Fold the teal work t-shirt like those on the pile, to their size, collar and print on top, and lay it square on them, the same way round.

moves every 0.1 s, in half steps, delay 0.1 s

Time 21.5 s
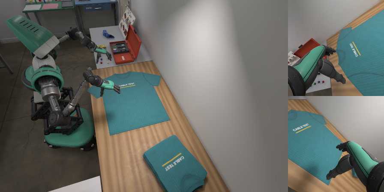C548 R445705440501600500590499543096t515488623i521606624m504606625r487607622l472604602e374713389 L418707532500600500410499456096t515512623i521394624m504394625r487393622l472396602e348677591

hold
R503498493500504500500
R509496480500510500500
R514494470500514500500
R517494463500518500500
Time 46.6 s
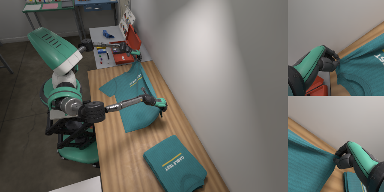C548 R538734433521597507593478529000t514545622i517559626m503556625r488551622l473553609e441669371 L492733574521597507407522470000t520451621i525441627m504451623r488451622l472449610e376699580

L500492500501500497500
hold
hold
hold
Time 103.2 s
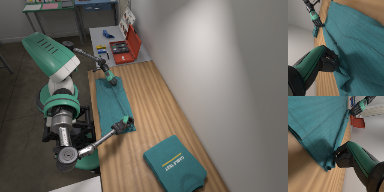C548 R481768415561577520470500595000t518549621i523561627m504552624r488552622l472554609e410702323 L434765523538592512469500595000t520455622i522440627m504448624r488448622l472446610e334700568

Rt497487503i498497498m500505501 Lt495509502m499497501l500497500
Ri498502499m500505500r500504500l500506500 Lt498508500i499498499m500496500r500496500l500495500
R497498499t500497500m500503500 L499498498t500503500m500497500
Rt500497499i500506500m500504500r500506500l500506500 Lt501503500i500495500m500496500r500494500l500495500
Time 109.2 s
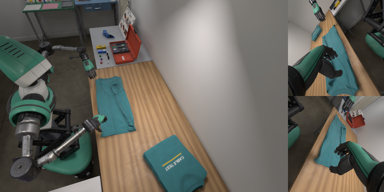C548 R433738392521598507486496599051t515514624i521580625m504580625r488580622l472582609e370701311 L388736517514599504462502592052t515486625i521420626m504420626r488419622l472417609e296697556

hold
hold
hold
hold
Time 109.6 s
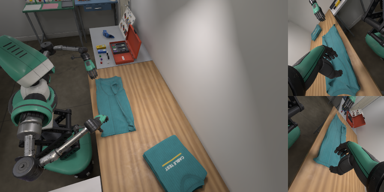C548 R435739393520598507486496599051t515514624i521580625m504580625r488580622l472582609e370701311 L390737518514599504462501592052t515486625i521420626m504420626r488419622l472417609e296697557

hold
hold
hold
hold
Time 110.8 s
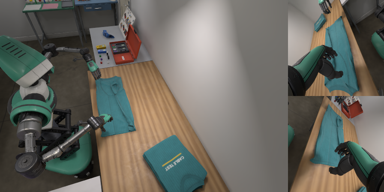C548 R441741396515599500507499600061t515509624i521585625m504585625r487586622l473588609e375695313 L397739518507600506443499582061t515491625i521415626m504415626r487415622l472412609e301701557

R529506515496524505500t500497500i500503500m500503500r500503500l500503499 L530508502502474506500t500504500i500497500m500497500r500496500l501498500
R529508515497526507500l500502499 L532508501502472506500i500497500m500497500l500497499
R531508516497526507500t500496500i500503500m500504500r500503500l500503499 L532508501499472506500t500503500i500496500m500497500r500496500l499495498
R532508517497526507500t500498500m500502500l500503499 L534510502499472506500t500503500m500497500r500497500l499495498
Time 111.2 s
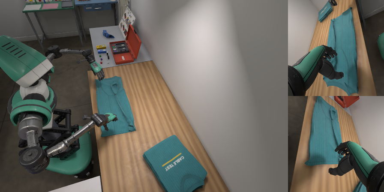C548 R447742399509599495525502597067t515506624i521588625m504588625r487588622l473589609e381688317 L403741518500600507428495569068t515495625i521412626m504412626r487411622l473411609e308705557

R532508517495528508500t500496500i500504500m500504500r500503500l499505498 L535510503500470507500t500503500i500497500m500497500r500497500
R532508517495528508500t500498500i500502500m500502500 L534510502503470508500t500503500i500497500m500497500r500497500l499495498
R535508518495528508500t500496500i500503500m500503500r500504500l500503499 L536510501502470506500t500503500m500497500
R534508516494530506500i500502500 L536510501500470507500t500504500i500497500m500496500r500497500l499494498
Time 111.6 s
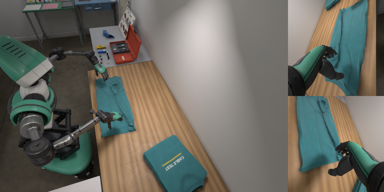C548 R454744403502600491544507589074t515502624i521591625m504591625r487592622l473591609e388681323 L410743519493599507415490552075t515498625i521408626m504408626r487407622l473410609e316709557

R535508518496530505500t500497500i500504500m500503500r500503500l499505498 L535510503500470507500
R534510519497528507500r500502500e529480538 L535510503500470507500t500503500i500496500m500497500r500497500l500494498
R532510517495528508500t500497500i500503500m500504500r500503500l500503499e529486538 L534510502500468507500
R534508516495528508500 L534512502502470506500t500503500i500497500m500497500r500497500l500497498
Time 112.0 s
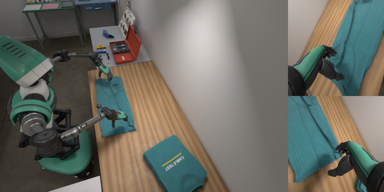C548 R461746407493599488562513577080t515499624i521595625m503594625r487595622l472594607e395675331 L418745519485599504406485531083t515502625i521404626m504404626r487404622l472404607e325712555

R534506516497528507500t500497500i500503500m501503500r500503500l500504498 L535510503502470506500
R531508516495528508500m501502500 L534510502500470507500t500503500i500497500m500497500r500496500l499496498
R531508516494526506500t500497500i500503500m500503500r500503500l500503499 L533508503500472507500
R531508516496526505500 L531508504502474506500t500503500i499497500m500497500r500497500l499494497e536498486
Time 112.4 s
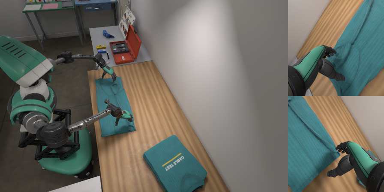C548 R468748410485598487576520562087t515496624i521598625m504598625r487598622l472598605e401672341 L426748519479598500403479509090t515506625i522401626m504401626r487401622l473404606e334714552

R529508515496524505500t500497500i500503500m500503500r500503500l500502499 L530510502502474506500e536496486
R528508513497524507500l500502499 L529508501502474506500t500503500i500498500m500496500r500497500l500495498
R526506512497522507500t501497500i500503500m500503500r500503500l499504498 L527508502502476506500
R525506513496520505500m500503500r500503500 L525506503500478504500t500502499i500498499m500497499r500497500l500496498
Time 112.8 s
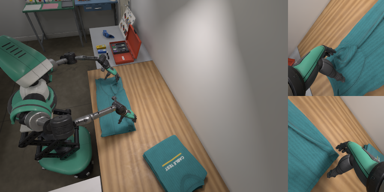C548 R474750413477597488585525546094t514492624i521602625m504601625r487601622l472600605e406671350 L432750520474596496404474490096t515509624i521398626m504398626r487397622l472399604e342714549

R524506511498520504500t500497499i500502499m500504500r500504500l500503499 L523508502500480504500i500497499m500498500
R520504509498518504500 L520506501500482504500t500502500i500495499m500497500r500497500l500498499
R518502510498516504500t500497499i500503499m500503500r500503500l500502499 L520504501500484504500t500502500
R514504507498512504500 L517504501499486503500
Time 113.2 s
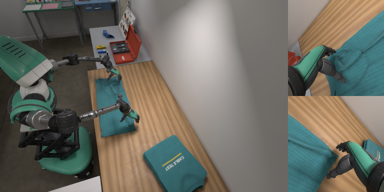C548 R479751416472596490589529534096t515489623i521604624m504605625r487606622l472602604e409672358 L437751520471595492408470476096t515511623i521396625m504394625r487394622l472396603e348714545

R508502505498508501500 L509504499501492502500
Re503506501
R500498500 L497498499500500500500
R499500498
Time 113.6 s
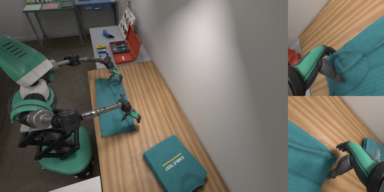C548 R480752417471595491591531529096t515488623i521606624m504606625r487607622l472604602e411673361 L439752520470595491409469471096t515512623i521395624m503394625r487393622l472396602e351714543

hold
L500500500
hold
L500500500
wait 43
R501506497 L500506500
R501514497 L498512501
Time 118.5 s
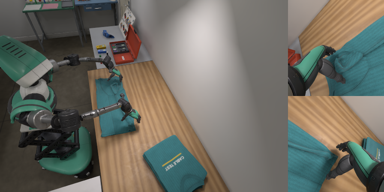C548 R481752417471595491591531529096t515488623i521606624m504606625r487607622l472604602e411674361 L439752520470595491409469471096t515512623i521395624m503394625r487393622l472396602e351714543

R501518497 L498516501
R501518497 L498516501
R500520496 L496516500
R498520497 L496516500
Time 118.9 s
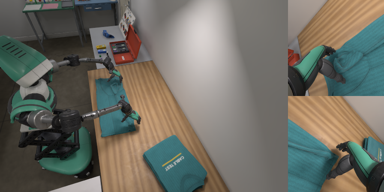C548 R481755416471595490591531529096t515488623i521606624m504606625r487607622l472604602e411675361 L439755520470595491409469471096t515512623i521395624m503394625r487393622l472396602e350716543

R498520497 L496518500
R498520497 L494518499499500498500
R498520497 L494518499
R496518498 L494516499
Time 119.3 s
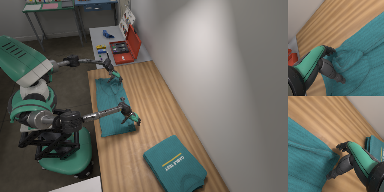C548 R481760415471595491591531529096t515488623i521606624m504606625r487607622l472604602e412677361 L438759520471595490409469471096t515512623i521395624m503394625r487393622l472396602e349717544

R493518497 L491516497
R491516497 L488514496
R488512496 L487510494
R486504497 L485504495
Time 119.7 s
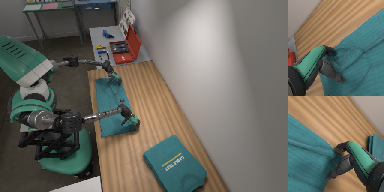C548 R479764415471595490591531529096t515488623i521606624m504606625r487607622l472604602e412678361 L436763520471595490409469471096t515512623i521395624m503394625r487393622l472396602e347719545

R483500496 L480502494
R480500494 L474500493
R476500492 L470500491
R476498492 L472498490
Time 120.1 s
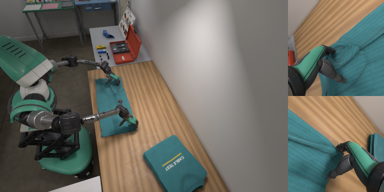C548 R476765414471595491591531529096t515488623i521606624m504606625r487607622l472604602e411677358 L432764518471595490409469471096t515512623i521395624m503394625r487393622l472396602e343719546

R477500491 L472500490e481492512
R478500492 L472500490
R478500492 L473498491
R478498492 L474500493
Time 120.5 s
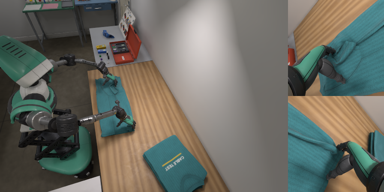C548 R471765412471595491591530529096t515488623i521606624m504606625r487607622l472604602e409675355 L425764516471595490409470471096t515512623i521394624m503394625r487393622l472396602e339718549

R478498492 L476500492
R480498494 L476498492
R481498493 L477498493
R481498493 L478498492
